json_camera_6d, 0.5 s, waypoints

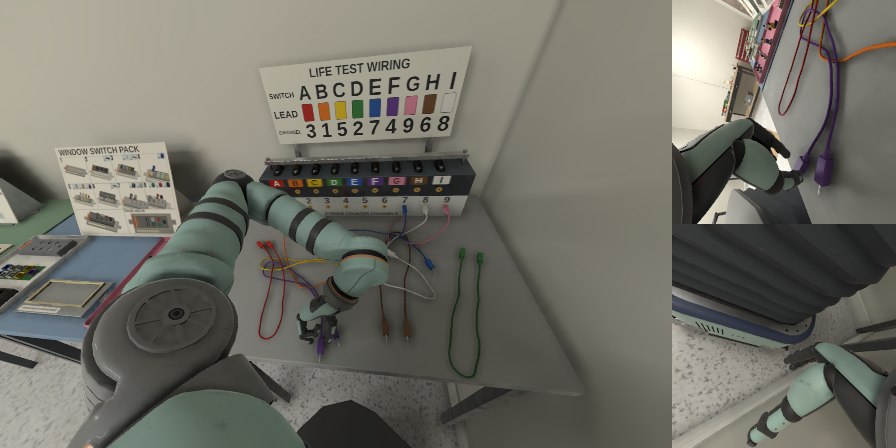R 315 883 432, 27 92 27, -18 -23 96, 81, tips 13 -10 103, 18 89 104, 3 90 105. L -34 230 449, 9 94 34, 100 -7 -7, 12, tips 13 -22 104, 13 -57 105, 6 -37 62. Base. Head 41 37. Camera 1348, -10 -72 -68
{"right": {"position": [0.315, 0.883, 0.432], "rotation": [-0.945, 0.311, -0.102, -0.178, -0.228, 0.957], "gripper": 0.081, "thumb": [0.013, -0.010, 0.103], "index": [0.018, 0.089, 0.104], "middle": [0.003, 0.090, 0.105]}, "left": {"position": [-0.034, 0.230, 0.449], "rotation": [0.046, -0.346, 0.937, 0.995, -0.067, -0.074], "gripper": 0.012, "thumb": [0.013, -0.022, 0.104], "index": [0.013, -0.057, 0.105], "middle": [0.006, -0.037, 0.062]}, "base": [0.000, 0.000, 0.000], "head": [0.712, 0.640]}

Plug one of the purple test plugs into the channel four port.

{"right": {"position": [0.315, 0.883, 0.432], "rotation": [-0.945, 0.310, -0.102, -0.178, -0.229, 0.957], "gripper": 0.081, "thumb": [0.013, -0.010, 0.103], "index": [0.018, 0.089, 0.104], "middle": [0.003, 0.090, 0.105]}, "left": {"position": [-0.032, 0.242, 0.459], "rotation": [0.047, -0.348, 0.936, 0.995, -0.068, -0.075], "gripper": 0.011, "thumb": [0.013, -0.022, 0.104], "index": [0.013, -0.056, 0.105], "middle": [0.006, -0.037, 0.062]}, "base": [0.000, 0.000, 0.000], "head": [0.711, 0.640]}
